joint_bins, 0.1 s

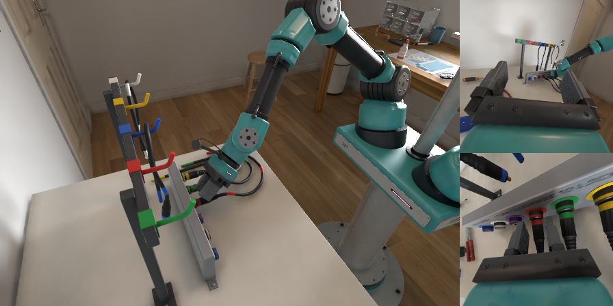R joints -16 53 92 36 -16 153, 762 -28 82, 74 28 -61, 7 -94 -34, 32. L joints 56 3 135 96 93 24, 348 405 339, 85 -46 28, -47 -88 0, 94. Camera 864 480 665, -25 -72 -65, -94 33 1

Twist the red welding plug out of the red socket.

128 130 128 125 127 131 87 128 128 128 128 128 128 255
